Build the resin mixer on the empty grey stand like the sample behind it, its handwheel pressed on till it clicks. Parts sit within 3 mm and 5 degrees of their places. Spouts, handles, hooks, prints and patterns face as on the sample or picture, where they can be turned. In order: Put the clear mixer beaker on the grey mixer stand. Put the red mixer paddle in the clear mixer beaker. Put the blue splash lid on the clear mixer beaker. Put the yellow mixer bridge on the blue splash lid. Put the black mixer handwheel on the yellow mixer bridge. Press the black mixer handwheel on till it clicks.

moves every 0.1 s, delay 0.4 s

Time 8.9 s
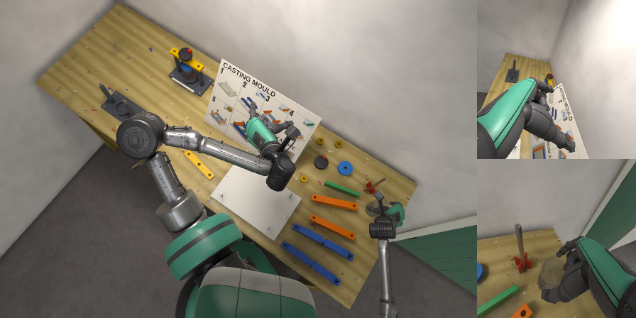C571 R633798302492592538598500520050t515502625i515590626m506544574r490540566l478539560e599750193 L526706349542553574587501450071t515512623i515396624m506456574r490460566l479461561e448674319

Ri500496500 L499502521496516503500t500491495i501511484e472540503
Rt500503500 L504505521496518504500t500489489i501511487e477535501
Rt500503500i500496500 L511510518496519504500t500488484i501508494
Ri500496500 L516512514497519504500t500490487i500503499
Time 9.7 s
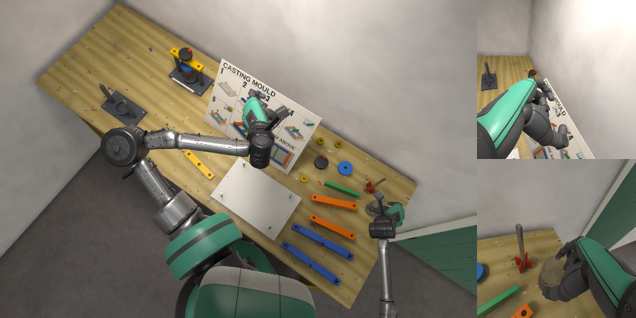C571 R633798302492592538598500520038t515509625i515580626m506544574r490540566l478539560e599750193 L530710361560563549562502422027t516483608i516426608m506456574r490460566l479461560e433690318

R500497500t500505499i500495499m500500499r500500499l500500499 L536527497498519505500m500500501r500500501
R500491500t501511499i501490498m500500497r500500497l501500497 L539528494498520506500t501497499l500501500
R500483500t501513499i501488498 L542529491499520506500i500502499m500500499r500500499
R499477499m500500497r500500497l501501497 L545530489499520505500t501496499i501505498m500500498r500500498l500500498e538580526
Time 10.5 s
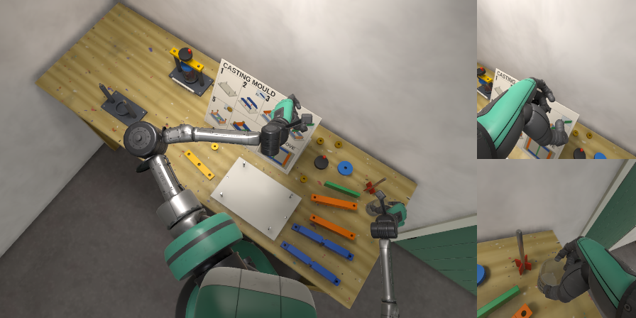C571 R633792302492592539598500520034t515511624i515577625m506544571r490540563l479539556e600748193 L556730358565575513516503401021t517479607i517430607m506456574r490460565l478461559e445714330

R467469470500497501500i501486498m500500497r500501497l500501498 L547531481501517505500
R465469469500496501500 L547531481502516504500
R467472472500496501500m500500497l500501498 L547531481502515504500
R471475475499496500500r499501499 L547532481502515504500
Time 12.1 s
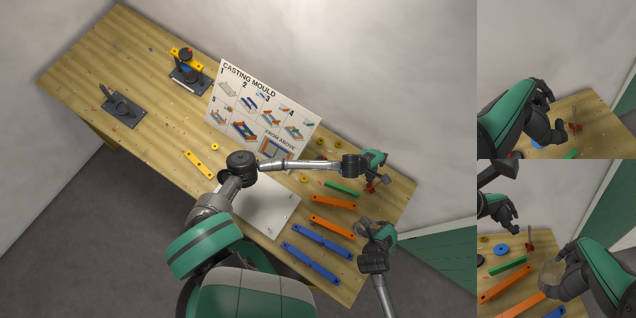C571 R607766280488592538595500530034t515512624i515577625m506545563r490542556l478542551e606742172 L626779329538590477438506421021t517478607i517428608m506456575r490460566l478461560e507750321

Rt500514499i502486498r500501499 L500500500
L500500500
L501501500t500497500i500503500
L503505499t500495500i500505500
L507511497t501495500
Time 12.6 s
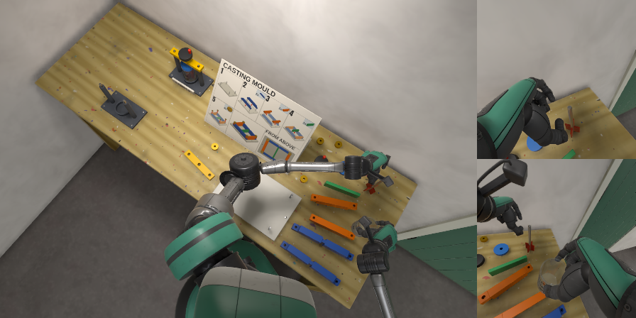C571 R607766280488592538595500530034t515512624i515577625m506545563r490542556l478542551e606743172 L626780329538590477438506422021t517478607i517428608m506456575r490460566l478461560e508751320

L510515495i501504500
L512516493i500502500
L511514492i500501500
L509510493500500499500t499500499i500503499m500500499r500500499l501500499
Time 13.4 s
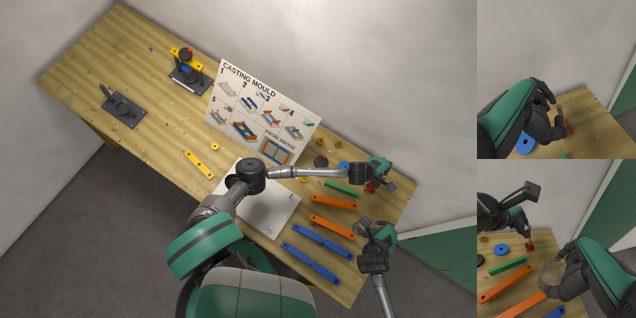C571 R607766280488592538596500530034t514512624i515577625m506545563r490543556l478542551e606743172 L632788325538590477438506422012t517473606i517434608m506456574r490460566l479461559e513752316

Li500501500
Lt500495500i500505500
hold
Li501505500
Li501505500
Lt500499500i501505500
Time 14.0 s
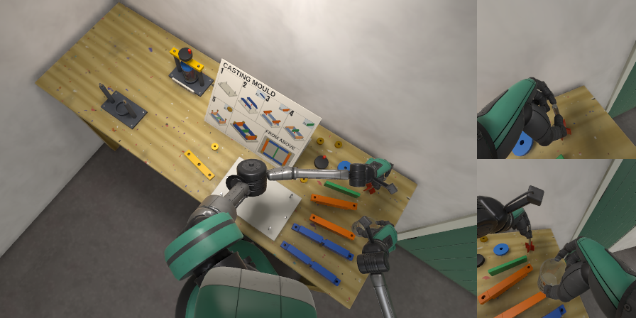C571 R607766280488592538595500530034t514512624i515577625m506545563r490543556l478542551e606743172 L633788325538589477438506421009t518471607i518436608m506456575r490460566l479461560e513752316

Lt500498500i500505500
Lt500497500i500505500
Lt500500499i500501499
Rt502514499 Lt501498498i501503498m500500498r500500498l500500499
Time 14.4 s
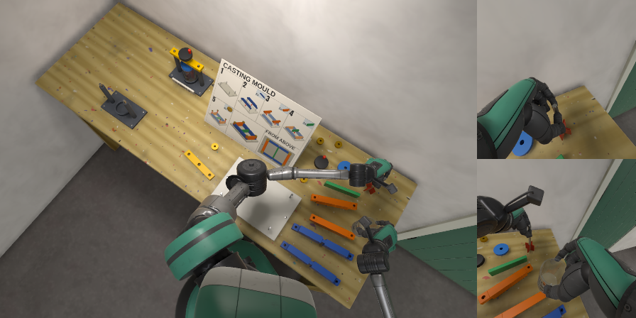C571 R607766280488592538595500530034t514512624i515577625m506545563r490543556l478542551e606743172 L632788325538589477438506421002t518466607i519442608m506456575r490460566l479461560e513752316

Lt501495497i501505497m500500497r500500497l500500497
L500497500i501504497m500500497r500500497
L500492500t500494497i501505497m500500497r500500497l501500497
L500486500m500500497r500500497
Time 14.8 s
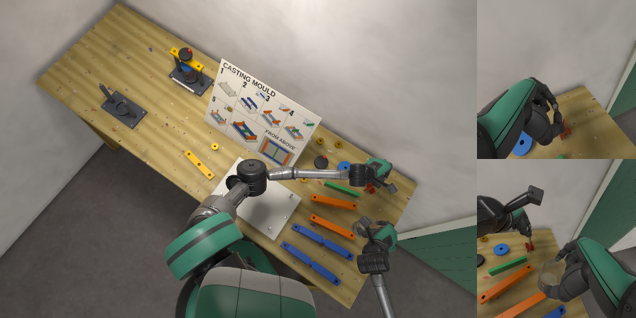C571 R607766280488592538596500530034t515512624i515577625m506545563r490543556l478542551e606743172 L632788325538589477438506421001t518466606i519444608m506456573r490460565l479461559e513752316

L499481500m500500497r500500497l501499498
L497478500t501495498m500500497r500500497l500500498
L493477499
L486475497m500500497r500499497l500500498
L479470496
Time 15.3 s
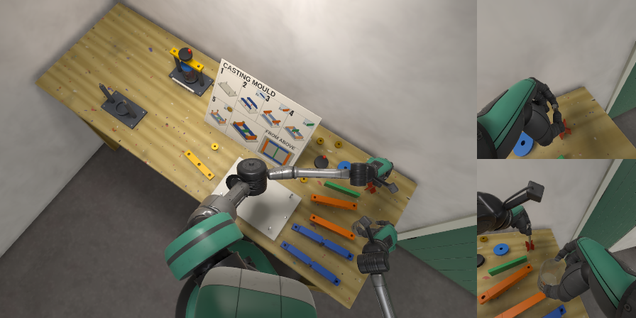C571 R607766280488592538595500530034t515512625i515577625m506545563r490543556l478542551e606743172 L633785325539589477438506421000t517465606i519444608m506456569r490460562l479461556e514751317

L472465495500499501500m500500497l500499498
L467460494e480494513
L463458493m500499498r499499499l500499499
L461459494499499500500
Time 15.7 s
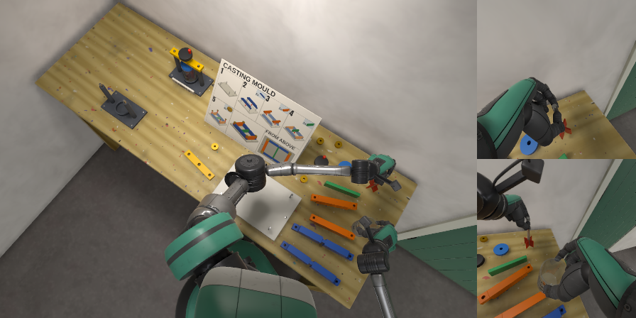C571 R607766280488592538595500530034t515512625i515577625m506545563r490543556l478542551e606743172 L629775324539589477439506421000t518465606i519445608m506456566r490460558l479460553e510749321

L458462496
L456464497499499501500r500499499l500499499
L455467498500499501500
L457471500500499501500
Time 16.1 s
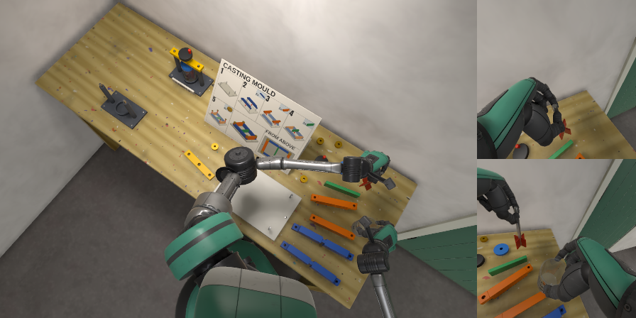C571 R607766280488592538595500530034t515512625i515577625m506545563r490543556l478542551e606743172 L616759322539589478440506421000t518465606i519445608m506456563r490459557l478459551e501746326

L462478501500499501500e474492508
L469483502
L477489501
L484492501
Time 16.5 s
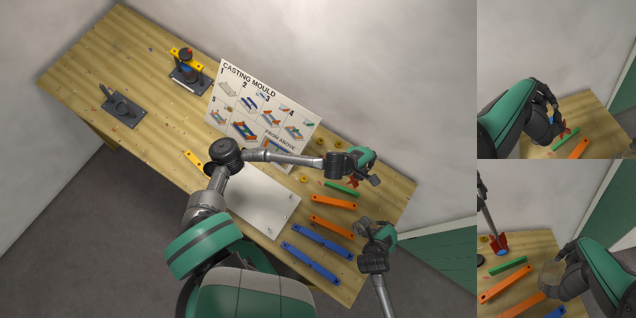C571 R607766280488592538595500530034t515512625i515577625m506545563r490543556l478542551e606743172 L597744321540589479442507419000t518465606i519445608m506455563r490458556l478458551e489741332

L491496501499499501500
hold
L499499500500500500500
hold
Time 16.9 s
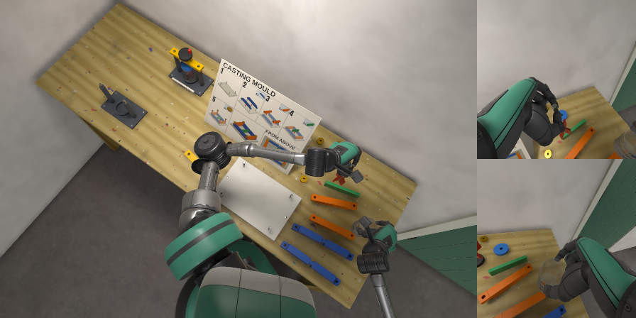C571 R607766280488592538595500530034t515512625i515577625m506545563r490543556l478542551e606743172 L586739321539590479442506419000t518465606i519445608m506455563r490458556l478458551e481739334

hold
hold
B500503503
B499508509
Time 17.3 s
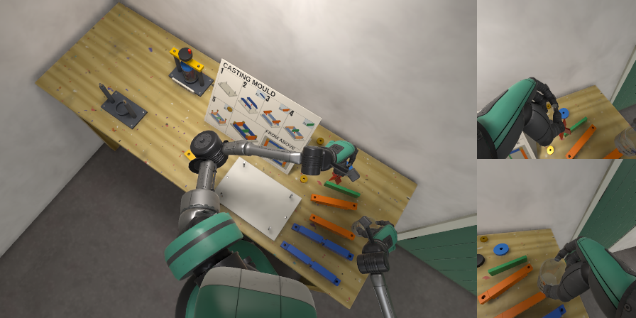C571 R607766280488592538596500530034t515512625i515577625m506545563r490543556l478542551e606743172 L585738322539590479442506418000t518465606i519445608m506455563r490458556l478458551e481738334

B497514516
B496519522
B495524527
B495530533
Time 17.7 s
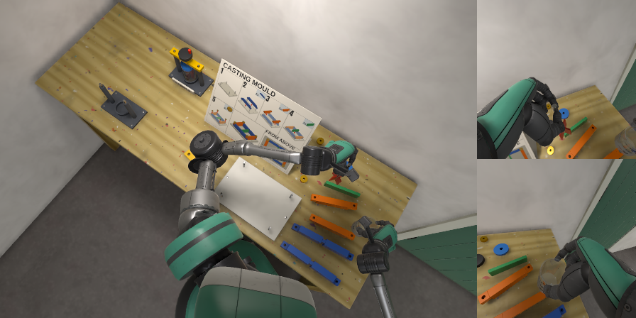C571 R607766280488592538595500530034t515512625i515577625m506545563r490543556l478542551e606743174 L585738322539590479443506418000t518465606i519445608m506455563r490458556l478458551e479738335

B493534539
B493539544
B491542549
L498499500 B491547553
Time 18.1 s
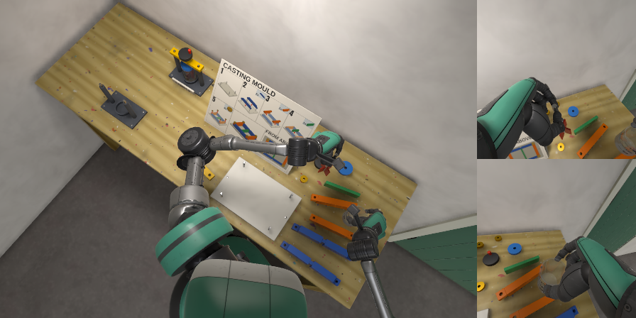C571 R597766293486592537593500536034t515512625i515577625m506545563r490543556l478542551e602743188 L572738333540590482448506415000t518465606i519445608m506455563r490458556l478458551e464738339

B489549557
B489553560
B488555563
B487557565
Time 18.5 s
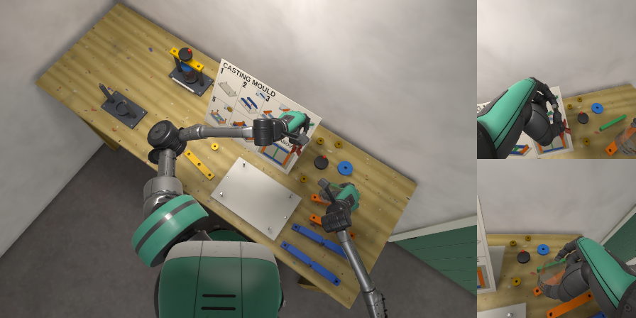C571 R575766316481592535588500548034t515512625i515577625m506545563r490543556l478542551e592743213 L545738352542590487459506409000t518465606i519445608m506455563r490458556l478458551e435738344

B487557566
R499499499 B487558567
B487559568
B486559568
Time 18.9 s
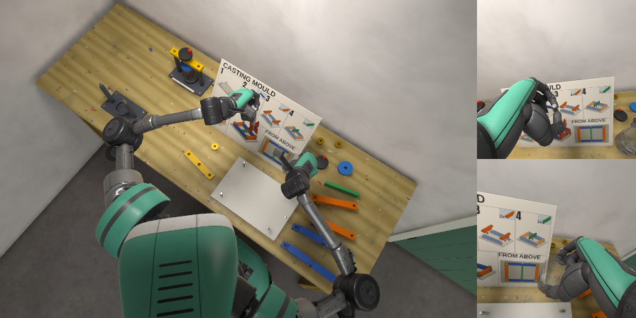C571 R541766341475592531579500562034t515512625i515577625m506545563r490543556l478542551e575743244 L505738372544590494475506403000t518465606i519445608m506455563r490458556l478458551e398738346

B487558567
B488557565
B488555563
B488552560
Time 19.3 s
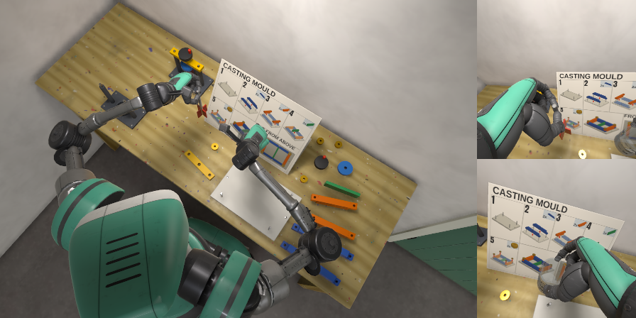C571 R499766362470592526566500576034t515512625i515577625m506545563r490543556l478542551e550743273 L458738386544590502494506400000t518465606i519445608m506455563r490458556l478458551e357738340

B489549557
B491546553
B492543549
B493539544
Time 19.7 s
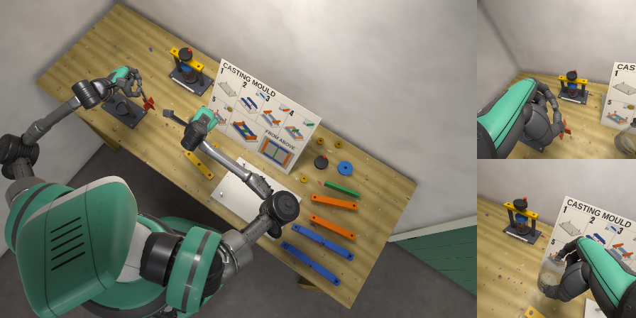C571 R455766374466592520551500586034t515512625i515577625m506545563r490543556l478542551e523743296 L410738391543589510512506401000t518465606i519445608m506455563r490458556l478458551e321738327

B493534539
B494529533
B495524528
B497519522
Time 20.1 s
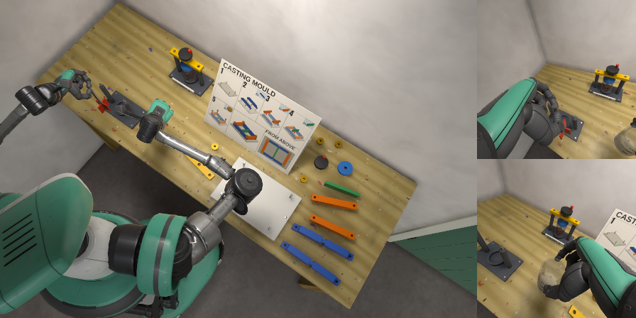C571 R419766378464592515538500593034t515512625i515577625m506545563r490543556l478542551e498743310 L372738388541589517526506404000t518465606i519445608m506455563r490458556l478458551e294738313

B498514515
B499508509
hold
hold
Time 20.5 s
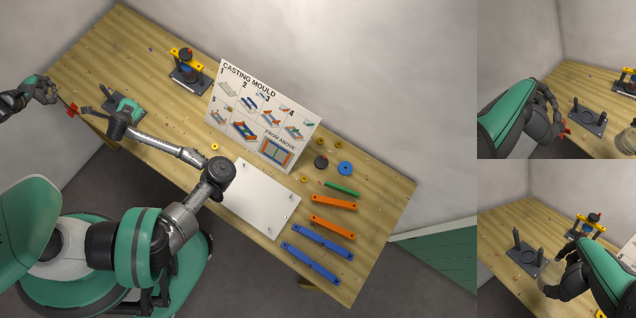C571 R394766378463592511529500596034t515512625i515577625m506545563r490543556l478542551e483743317 L348738383540589521535506407000t518465606i519445608m506455563r490458556l478458551e279738303

hold
hold
hold
hold
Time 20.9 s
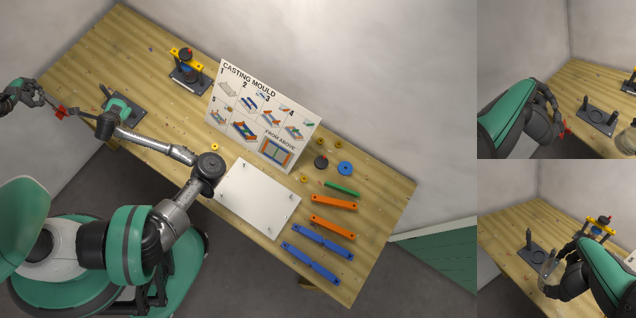C571 R390766378462592511527500596034t515512625i515577625m506545563r490543556l478542551e480743318 L343738382539589521537506407000t518465606i519445608m506455563r490458556l478458551e277738301

hold
hold
hold
R496501503500499500500
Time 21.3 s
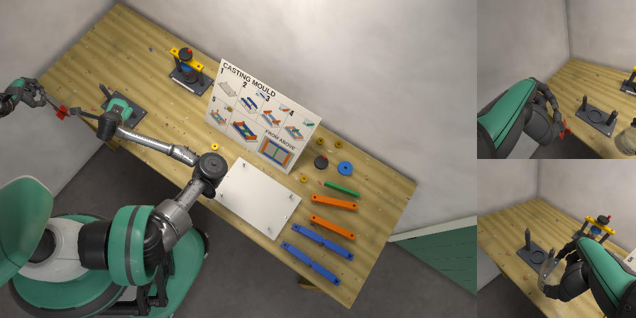C571 R391766378462592511527500596034t515512625i515577625m506545563r490543556l478542551e480743318 L344738382539590521537506407000t518465606i519445608m506455563r490458556l478458551e277738301

R490502507500497500500
R483506514500494500500
R478509522500492500500
R474512532500491500500
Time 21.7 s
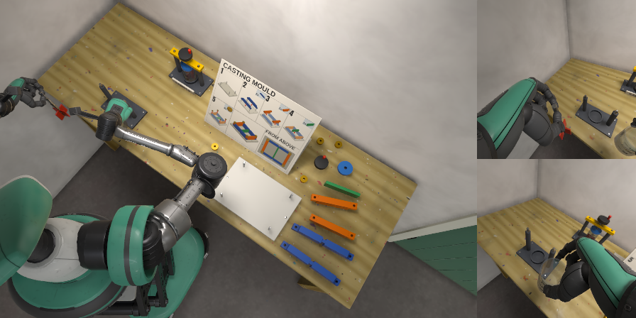C571 R391766378462592511527500596034t515512625i515577625m506545563r490543556l478542551e480743318 L344738382539590521537506407000t518465606i519445608m506455563r490458556l478458551e277738301

R473514538500490500500
R477514538500491500500
R482512534501492500500
R488509525501494501500
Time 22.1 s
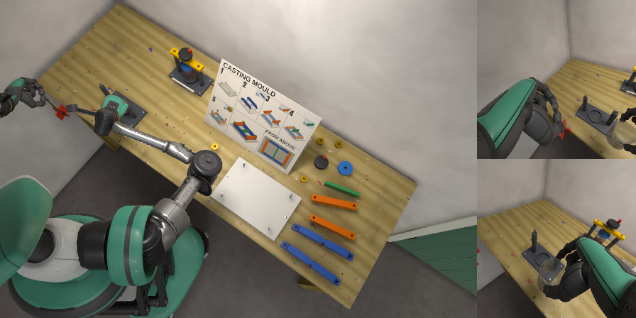C571 R384769384462592507519500598034t515512625i515577625m506545563r490543556l478542551e473743322 L344738382539590521537506407000t518465606i519445608m506455563r490458556l478458551e277738301

R492506516501496501500
hold
R499500502
hold
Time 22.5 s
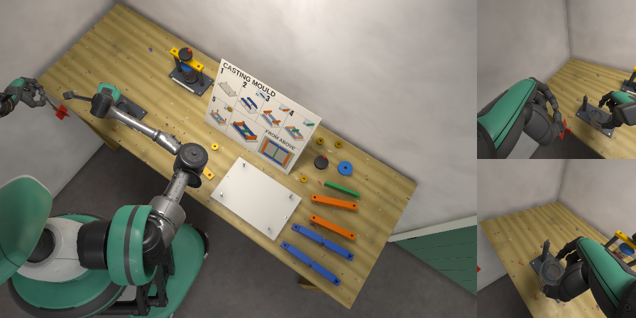C571 R375774399461592502507501600034t515512625i515577625m506545563r490543556l478542551e463742326 L344738382539590521537506407000t518465606i519445608m506455563r490458556l478458551e277738301

hold
hold
R502503504499500500500
R505506509497500500500
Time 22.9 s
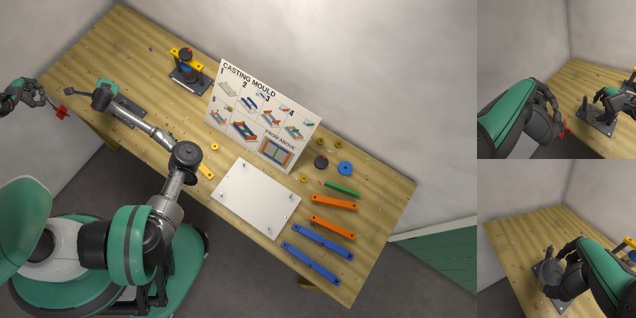C571 R374775401461592502504500600034t515512625i515577625m506545563r490543556l478542551e462742327 L344738382539590521537506407000t518465606i519445608m506455563r490458556l478458551e277738301

R510512518494499499500
R513517524492499499500
R514521526491500499500
R511522523492500499500
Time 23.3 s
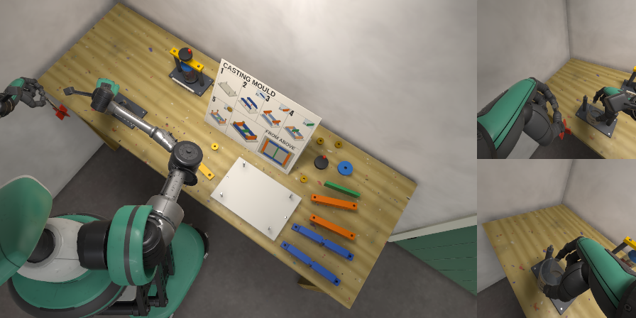C571 R374776402461592501504501600034t515512625i515577625m506545563r490543556l478542551e461742327 L344738382539590521537506407000t518465606i519445608m506455563r490458556l478458551e277738301

R507523516493500499500
R503523509494500500500
R501519505
R501513504
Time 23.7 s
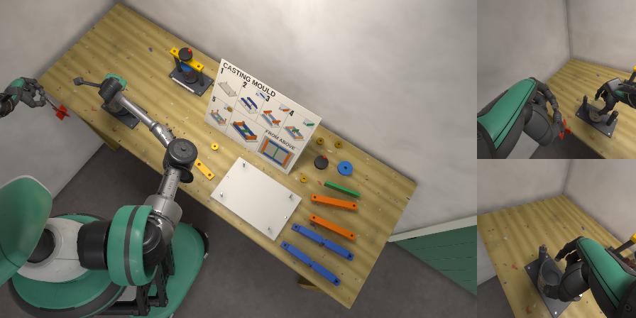C571 R379785412462592489504514599034t515512625i515577625m506545563r490543556l478542551e455740329 L344738382539590521537506407000t518465606i519445608m506455563r490458556l478458551e277738301

R501508503
R501505502502500500500
R500504498506500500500
R500503493510500499500
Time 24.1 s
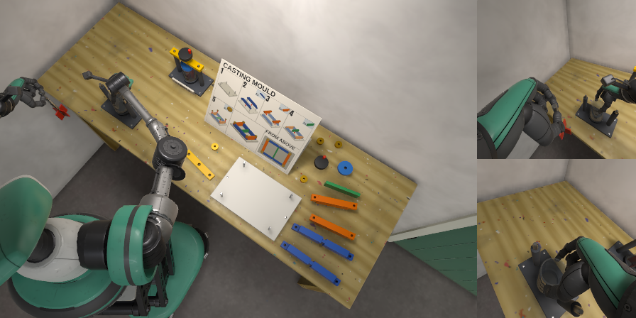C571 R380792415462591484503519598034t515512625i515577625m506545563r490543556l478542551e449740330 L344738382539590521537506407000t518465606i519445608m506455563r490458556l478458551e277738301

R500503489512500499500e522515490
R500503488511500500500 Lt501495499i501506497r500499500
R500502492507500500500
hold
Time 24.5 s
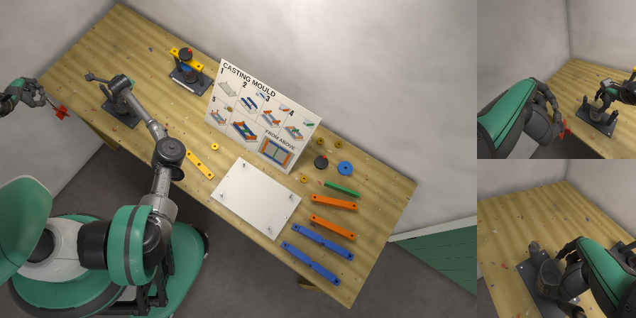C571 R380794415462592488503514599034t515512625i515576625m506545563r490543556l478542551e452743328 L344738382539590521537506407000t518465606i519445608m506455563r490458556l478458551e277738301

hold
hold
Rt500507499i500493499 L500499500
R500500500t500501500i500500501
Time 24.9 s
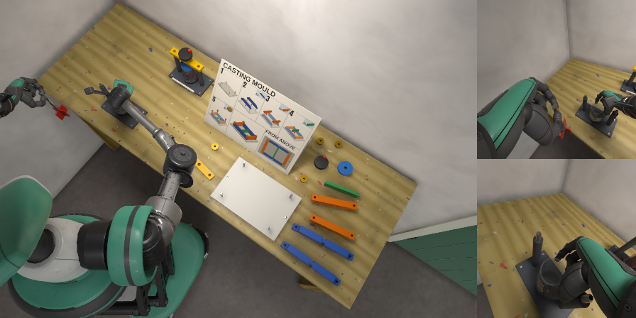C571 R380795412463593500503501600034t515511625i515576625m506545563r490543556l478542551e457746326 L344738382539590521537506407000t518465607i519445608m506455563r490457556l478458551e277738301

Rt500499500i500501500
Rt500499500i500501500 L500499500
Rt500498500i500502499
R500498500t500497500i500503500
R502493500t500495500i500508500m500499504r500499504l500498503
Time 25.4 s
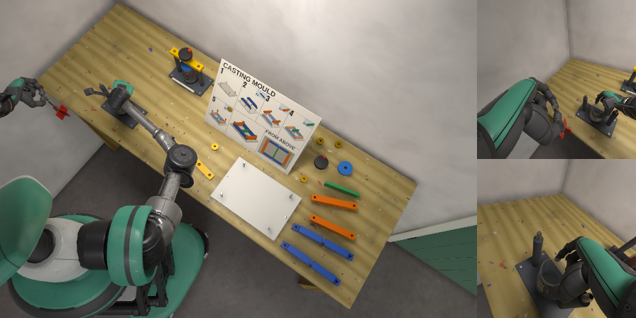C571 R380795412463593500503502600037t515509624i515578626m506545563r490543556l478542551e457746326 L344738382539590521537506407000t518465607i519445608m506455563r490457556l478458551e277738301

R504486500t500497500m500500506r500499503l500499503
R507475499t500501500i500504500m500500506r500498506l501498506
R510465499t500502500m500500506r500499504l501500504 L501499500
R515455500500501501500m500499505l500500503 L504500502500501500500
R521452499500503502500r500500502l500500502 L508501505499502500500
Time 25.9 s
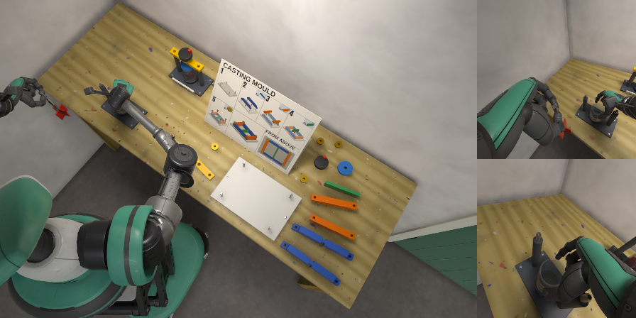C571 R381793412463593500503502600044t515505624i515585626m506544567r490542558l478541553e458746326 L344738382539590521537506407000t518465607i519445608m506455563r490457556l478458551e277738301

R529452498500508505500r500500502 L514502509498504499500
R536456496501512508500m500500501r500500502 L519502514497505499500
R540462495502515510500r500500502l501500501 L525505520496507498500
R542469494503516510500 L531507526496508498500
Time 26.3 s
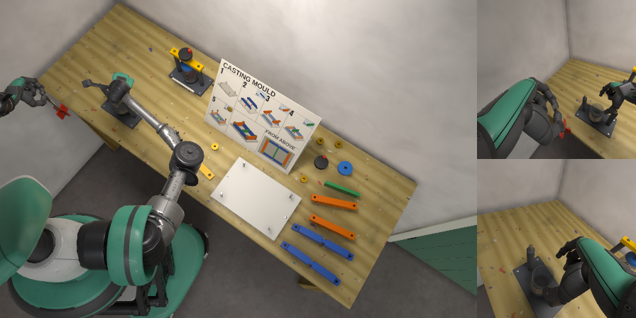C571 R386777412462592501505501600043t515507624i515586626m506543573r490541563l478540557e465740326 L345738383539590520536505407000t518465607i519445608m506455563r490457556l478458551e278738302

R545476491503516510500l500499501e535503478 L535511532495509498500
R548482488503516510500r500500501l500499501 L536515536495510498500
R552490485504516510500 L535519538495510498500
R553495482504516510500 L533521538495510498500
